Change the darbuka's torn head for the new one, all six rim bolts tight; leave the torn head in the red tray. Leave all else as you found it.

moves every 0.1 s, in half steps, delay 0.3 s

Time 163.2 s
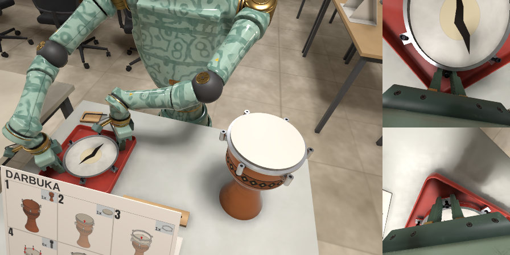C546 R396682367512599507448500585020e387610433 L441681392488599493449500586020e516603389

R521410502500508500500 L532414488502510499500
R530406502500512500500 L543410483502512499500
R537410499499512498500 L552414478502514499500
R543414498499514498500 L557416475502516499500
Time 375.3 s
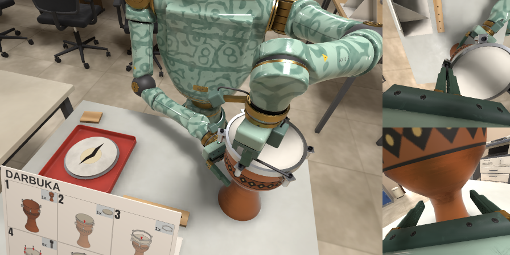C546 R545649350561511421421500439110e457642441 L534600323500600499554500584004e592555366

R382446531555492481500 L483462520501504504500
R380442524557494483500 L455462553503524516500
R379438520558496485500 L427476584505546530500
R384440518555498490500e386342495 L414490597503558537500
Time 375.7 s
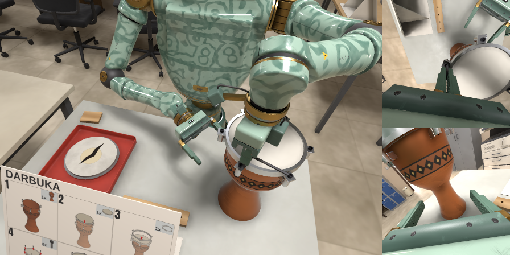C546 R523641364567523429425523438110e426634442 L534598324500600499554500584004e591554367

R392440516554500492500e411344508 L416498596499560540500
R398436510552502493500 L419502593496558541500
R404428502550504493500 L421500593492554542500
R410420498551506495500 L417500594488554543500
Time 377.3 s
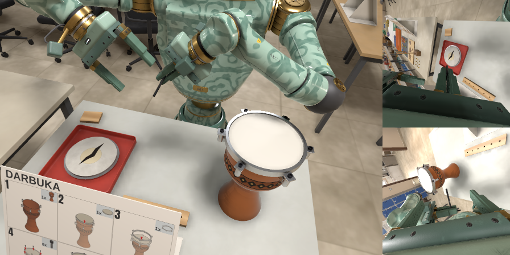C546 R473581365569571484431571516110e394559430 L484593381431571516569571484004e585587366

hold
R517518501500500500460
R531536499500502500460
R541550498500502500460
R541550498502500499460 L500500500501500502500
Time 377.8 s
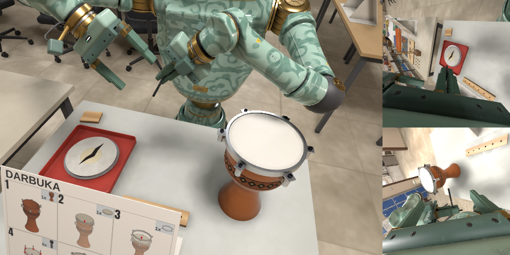C546 R474580364569570484431571516110e394558430 L483592381431571516569570484004e585587366

R534540500502500499460 L501500502
R523526499500500500486e507504489
R511512501
R505504503500500500475
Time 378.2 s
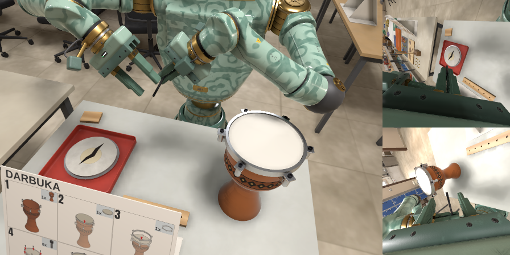C546 R481589364569570484432571517039e396562426 L483593381431571516569571484004e585587366

R501500502
hold
hold
R501498502
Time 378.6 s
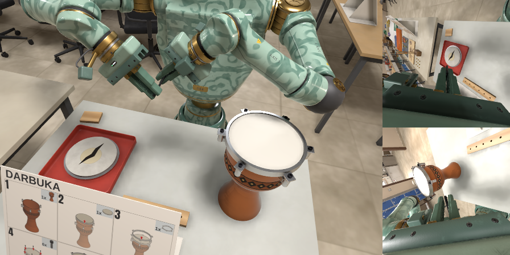C546 R484593364569570484432571517005e397563425 L484593381431570516569571484004e585588366

hold
hold
L500500500500500500536
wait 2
L501498502
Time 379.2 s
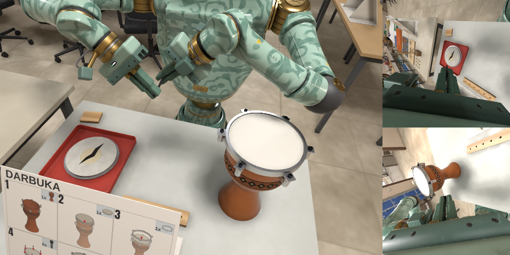C546 R484592364569570484432571517005e397563425 L483593381431570516569571484004e585588366

L510490499
L525474494
L543456491
L555442490
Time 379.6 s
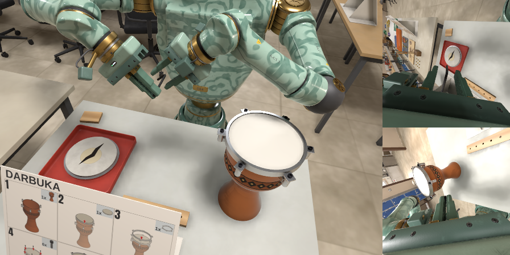C546 R484592364569570484432571517005e397563425 L483593381431570516569571484040e585588366

R487500506 L553444488
R462504513 L541456492
R440518529502502499500 L524474495499500498500
R429540548506506500500 L510488499
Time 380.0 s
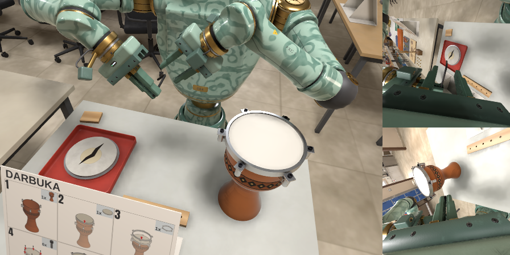C546 R484592364569570484432571517005e397563425 L491585379431570516569571484040e592582366

R437550554519520501500
R454546547538538501500
R467540537552552501500e484486538
R471538534557558502500e488482531
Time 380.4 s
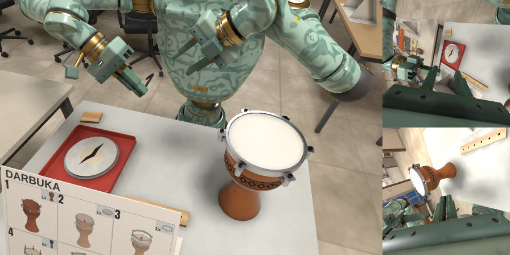C546 R474597370569570484432571520005e391566434 L497578378431571515569571484040e597578367

R471536536555560502500e492486528
R469536536553562503500e493488527
R469536536551564503500
R471536536549564504500
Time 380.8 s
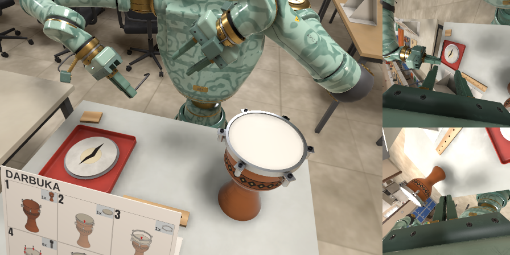C546 R465606378564576485446557562005e387565444 L497579378431571516569571484040e597578366

R471536534547566505500 L500500500
R471536534547568503500
R471536536545568503500
R471536536543568504500
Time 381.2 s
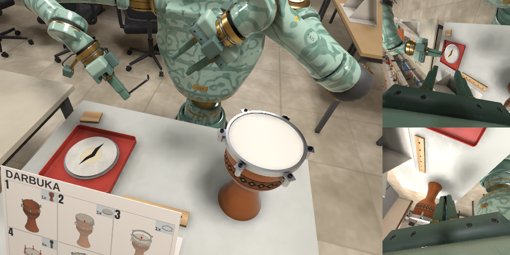C546 R459613386555582487483527595005e385564450 L497579378431571516569571484040e597578367

R469536536541570504500
R471536536539572505500
R469536536537572506500
R471536536535572506500
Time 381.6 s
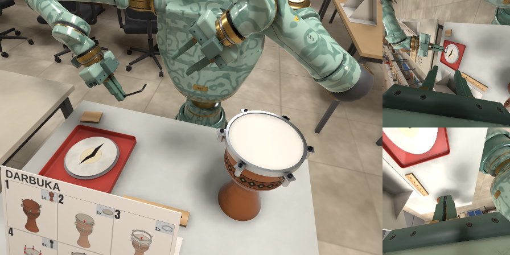C546 R452622394545588489537493593005e384564458 L497578378431571516569571484040e597577367

R471534536533574507500
R469536536533574507500
R469536536531576507500
R469536536530576508500
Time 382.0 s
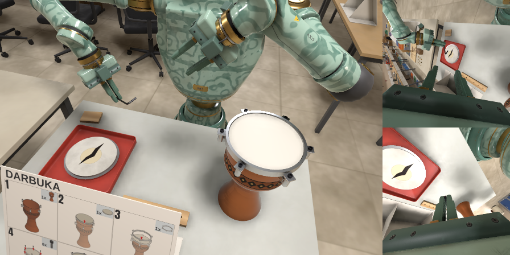C546 R447628400537592491574476563005e383566462 L497578378431571516569571484040e597577367

R471534536525578507500
R471534536523578508500
R471534536521578508500
R471536536522578510500
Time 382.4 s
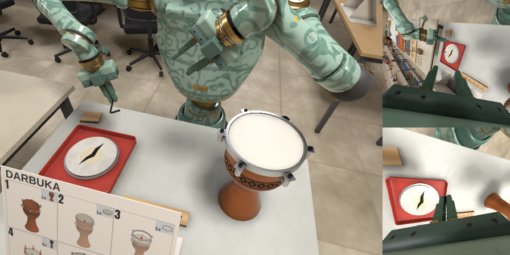C546 R440636408528596494596473510005e383568467 L497578378431571516569571484040e597577367

R469536536518578511500
R469534534516578510500
R469534536514580511500
R471534536512580511500
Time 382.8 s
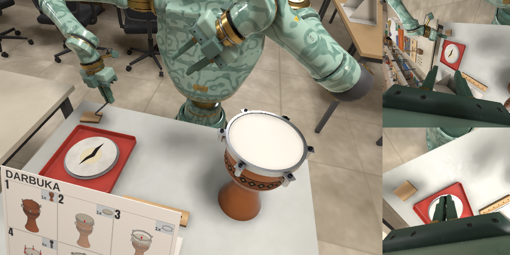C546 R434644416517598497583484447005e383571474 L497578378431571516569571484040e597577367

R471534536510580512500
R471534536508580512500
R466538541505568511500
R462546547502546508500
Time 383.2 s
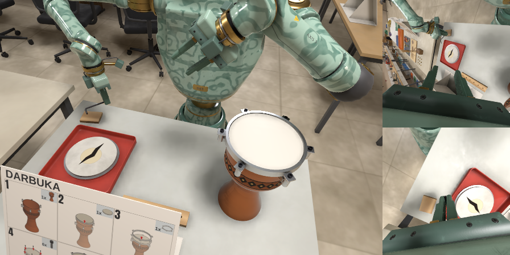C546 R428651422509600498548494412005e383572478 L497578378431571516569571484040e597577367

R462546547501524504500
R470536538
R482522524
R493508511
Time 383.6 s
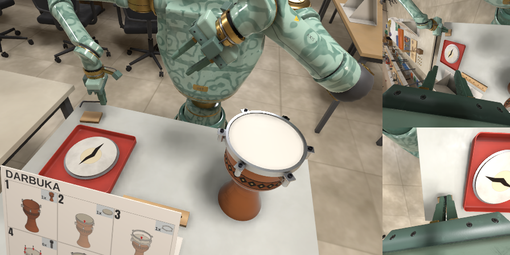C546 R421659430501600500503500400005e384573485 L497578378431571516569571484040e597577367

hold
R500498500
hold
hold
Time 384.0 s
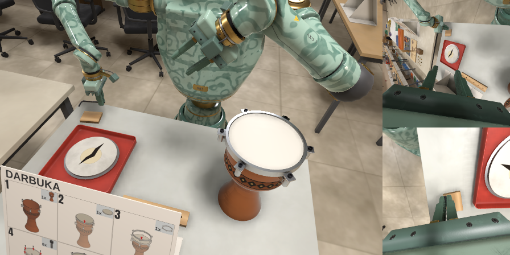C546 R417664436501600500499500400005e385573490 L497578378431571516569571484040e597577367

hold
R500500500
hold
R500500500
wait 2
R501524498
R501552498
R501568496501502502500
R501566498e495520449
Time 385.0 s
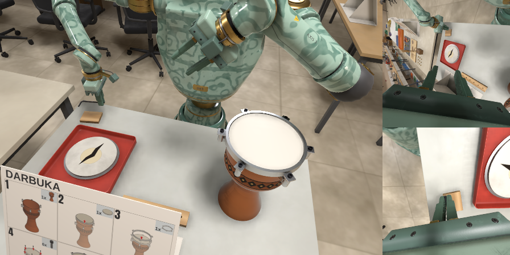C546 R417665436501600500499500400005e385573489 L497578378431571516569571484040e597577367

R502548499
R502528501
R502514499
R500510500
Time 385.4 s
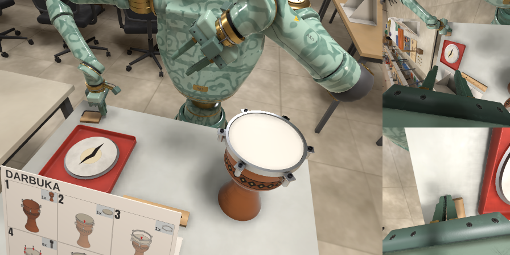C546 R417679435500600501498501400005e383576479 L497579377431571516569571484040e597577367

R500506500
R500504500499500498525
hold
hold
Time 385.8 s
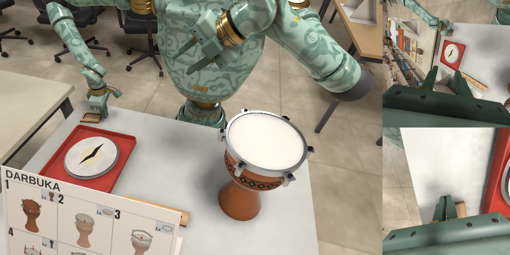C546 R417681435500600501498501400005e383578476 L497578378431571516569571484040e597578367

hold
hold
hold
R500478500
R499454502500498500530
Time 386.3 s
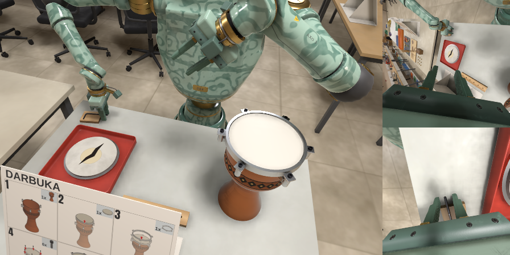C546 R417682435501600501498501400030e383578476 L497578378431571516569571484040e597578367

R491426505500488500500
R481408506500476500500
R469398507500458500500
R462398512500442500500
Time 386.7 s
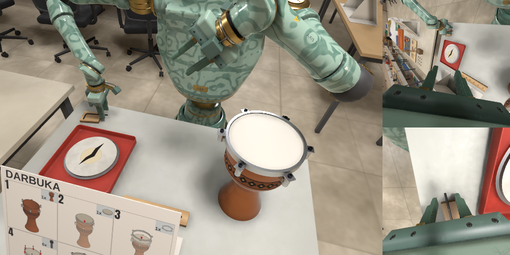C546 R417676435501600500499500400056e383576479 L497578378431571516569571484040e597578367

R462410512501440502500
R465424508501448502500e522492554
R473444506502460499500
R480460504502474499500
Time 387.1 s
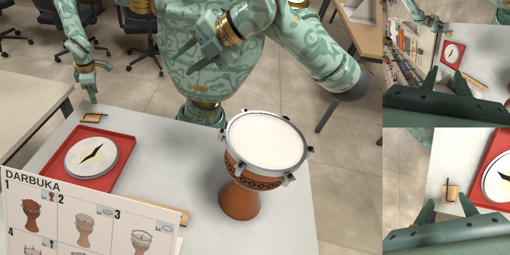C546 R410655437500600500531500405060e387570496 L497578378431571516569571484040e597578367

R489480503500486500500
hold
hold
hold
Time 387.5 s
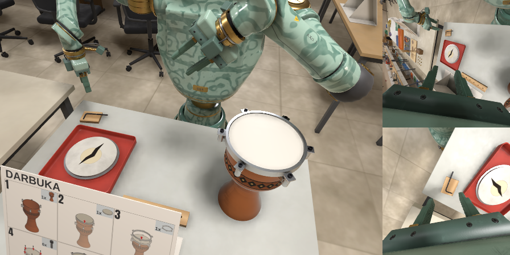C546 R405645438500600500554500416060e391568505 L497578378431571516569571484040e597578366

hold
hold
hold
hold
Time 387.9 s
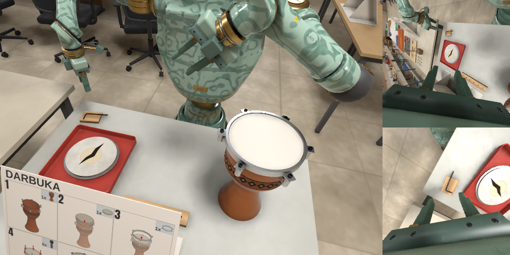C546 R405645438500600500555500416060e391568505 L497578378431571516569571484040e597578367

hold
hold
hold
hold
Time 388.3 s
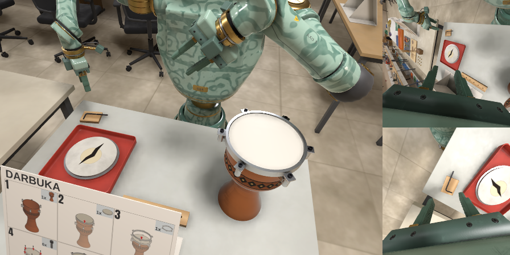C546 R405645438500600500555500416060e391568505 L497578378431571516569571484040e597578367

done
